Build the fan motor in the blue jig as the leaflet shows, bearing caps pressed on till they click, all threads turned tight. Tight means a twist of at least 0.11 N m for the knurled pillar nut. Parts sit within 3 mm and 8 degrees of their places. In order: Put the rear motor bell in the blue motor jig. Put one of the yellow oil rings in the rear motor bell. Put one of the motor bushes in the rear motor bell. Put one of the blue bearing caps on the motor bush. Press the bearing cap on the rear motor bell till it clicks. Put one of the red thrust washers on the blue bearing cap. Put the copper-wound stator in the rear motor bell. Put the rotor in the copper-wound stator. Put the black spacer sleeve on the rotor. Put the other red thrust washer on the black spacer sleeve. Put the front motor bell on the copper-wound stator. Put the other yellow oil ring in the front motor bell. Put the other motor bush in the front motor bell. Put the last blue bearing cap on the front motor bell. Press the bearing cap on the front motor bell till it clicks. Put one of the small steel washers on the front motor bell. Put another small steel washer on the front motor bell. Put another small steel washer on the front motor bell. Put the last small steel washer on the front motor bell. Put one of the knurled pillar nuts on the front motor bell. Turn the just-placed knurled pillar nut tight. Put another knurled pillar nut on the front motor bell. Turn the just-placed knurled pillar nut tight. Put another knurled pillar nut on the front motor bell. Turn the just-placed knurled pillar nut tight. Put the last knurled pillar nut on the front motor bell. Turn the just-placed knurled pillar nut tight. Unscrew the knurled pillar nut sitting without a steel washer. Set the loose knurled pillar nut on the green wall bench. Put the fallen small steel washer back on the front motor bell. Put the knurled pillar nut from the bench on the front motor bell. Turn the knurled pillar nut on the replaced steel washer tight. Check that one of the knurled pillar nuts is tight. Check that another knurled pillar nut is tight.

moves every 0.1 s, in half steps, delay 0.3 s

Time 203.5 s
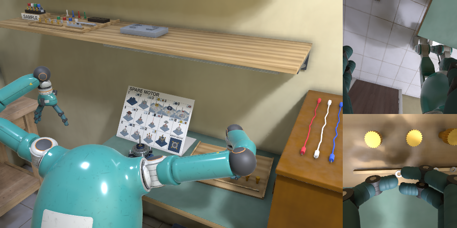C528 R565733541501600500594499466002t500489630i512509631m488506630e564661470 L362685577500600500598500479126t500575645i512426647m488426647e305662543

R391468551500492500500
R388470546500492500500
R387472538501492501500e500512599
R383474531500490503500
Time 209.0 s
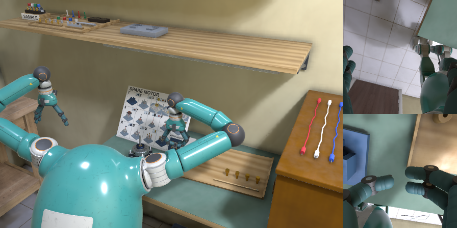C528 R514711563501600500598499481014t500484630i512515631m488515631e566667509 L362685578500600500598500479126t500575645i512426647m488426647e305662543

R614528463500508500500
R609530454501508499500
R608534447501508499500e485486414
R601536442499508499500
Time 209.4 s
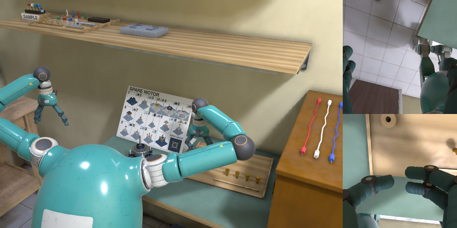C528 R539717558501600499597499475014t500484630i512515631m488515631e568665487 L362685577500600500598500479126t500575645i512426647m488426647e305662543

R596538439499508499500
R590542436499506499500
R582546436500506500500
R566546442501506499500e485496462
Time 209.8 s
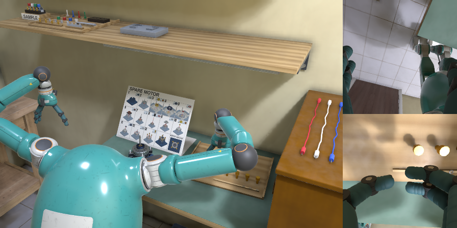C528 R562724546501600499595499469014t500484630i512515631m488515631e564662471 L362685577500600500598500479126t500575645i512426647m488426647e305662543

R551544452
R533540468500502500500
R520536480499504499500
R509522492
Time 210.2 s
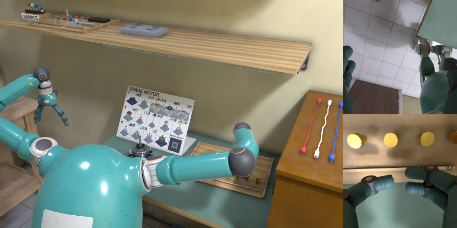C528 R579734533501600500593499464014t500484630i512515631m488515631e561660462 L362685577500600500598500479126t500575645i512426647m488426647e305662543

R502508496500500500500
hold
hold
hold
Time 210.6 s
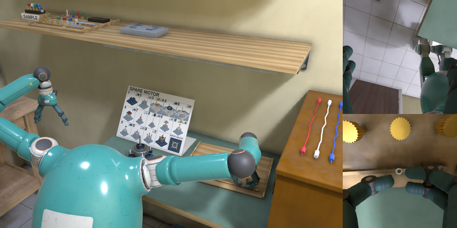C528 R582740529501600500593499463014t500484630i512515631m488515631e560660462 L362685577500600500598500479126t500575645i512426647m488426647e305662543

R499504501
R499508501
R500508500
R500508500
R500510500
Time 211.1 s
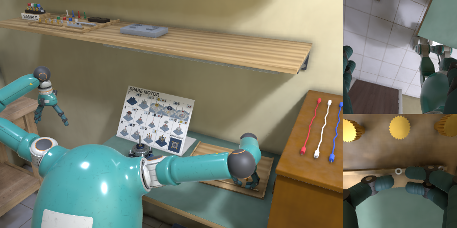C528 R582741529501600500593499463014t500484630i512515631m488515631e560660462 L362685577500600500598500479126t500575645i512426647m488426647e305662543

R500510500
R500508500
R500500500
hold
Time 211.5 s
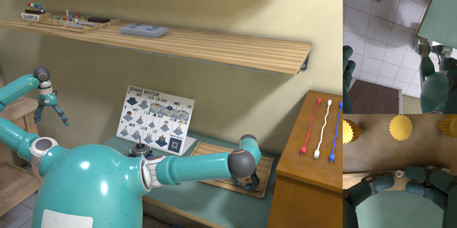C528 R582742529501600500593499463014t500484629i512515631m488515631e561660462 L362685577500600500598500479126t500575645i512426647m488426647e305662543

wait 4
Rt500505500i500495500m500495500
hold
Rt500505500i500495500m500495500
Rt500504500i500495500m500495500
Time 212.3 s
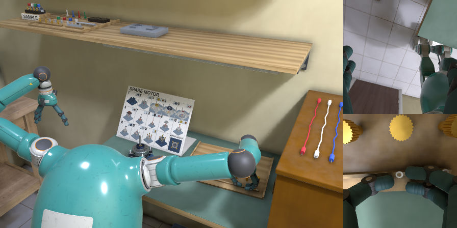C528 R582742529501600500593499463014t500484629i512515631m488515631e561660462 L362685577500600500598500479126t500575645i512426647m488426647e305662543

Rt500503500i500495500m500495500
Rt500499500i500499500m500498500
Rt500501498i500498498m500500499
hold
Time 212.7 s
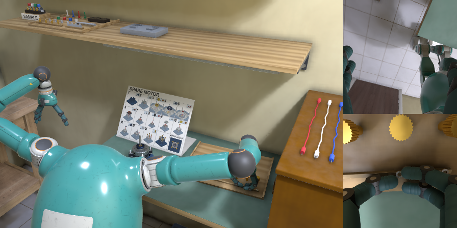C528 R582742529501600500593499463002t500489630i512510632m488507631e561660462 L362685577500600500598500479126t500575645i512426647m488426647e305662543

R500500500t500503499i500497499m500499500
Rm500499500
hold
hold
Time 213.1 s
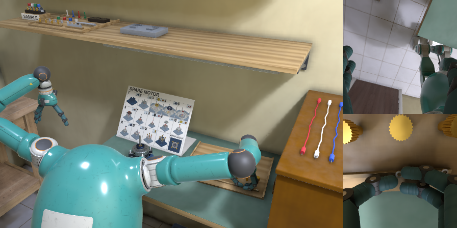C528 R582742529501600500593499463002t500489629i512510631m488507630e561660462 L362685577500600500598500479126t500575645i512426647m488426647e305662543

R493482507500504500500
R482462516500506500500
R464452529500512500500
R449452539500516500500
